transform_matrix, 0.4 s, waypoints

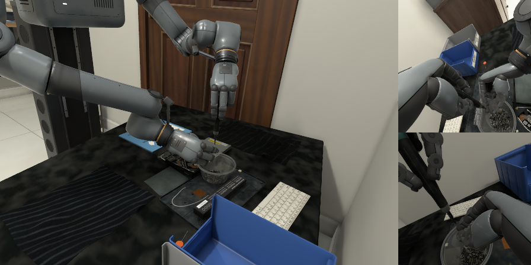R 576 65 603, 30 81 -50, 94 -35 1, 0, tips 17 37 123, 24 50 125, 6 44 71, -13 41 63. L 572 71 723, 4 0 -100, -55 83 -2, 8, tips 16 -34 123, 25 -58 124, 6 -59 124, -14 -43 56. Base. Camera 883 -468 960, -50 74 -44, 81 59 7
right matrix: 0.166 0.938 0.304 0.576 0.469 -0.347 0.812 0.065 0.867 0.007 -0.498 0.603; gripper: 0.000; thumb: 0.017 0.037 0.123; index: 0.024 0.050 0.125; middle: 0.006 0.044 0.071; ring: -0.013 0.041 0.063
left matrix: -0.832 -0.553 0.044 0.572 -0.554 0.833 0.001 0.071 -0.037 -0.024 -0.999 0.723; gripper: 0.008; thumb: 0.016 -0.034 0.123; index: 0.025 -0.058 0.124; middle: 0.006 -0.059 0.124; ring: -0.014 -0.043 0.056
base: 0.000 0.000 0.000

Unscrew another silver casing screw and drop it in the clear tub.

right matrix: 0.166 0.938 0.304 0.575 0.469 -0.347 0.812 0.066 0.867 0.008 -0.498 0.603; gripper: 0.001; thumb: 0.017 0.033 0.124; index: 0.025 0.059 0.126; middle: 0.006 0.044 0.075; ring: -0.013 0.040 0.067
left matrix: -0.832 -0.553 0.044 0.543 -0.554 0.833 0.001 0.132 -0.037 -0.024 -0.999 0.722; gripper: 0.000; thumb: 0.021 -0.069 0.106; index: 0.023 -0.039 0.115; middle: 0.006 -0.040 0.113; ring: -0.013 -0.042 0.057
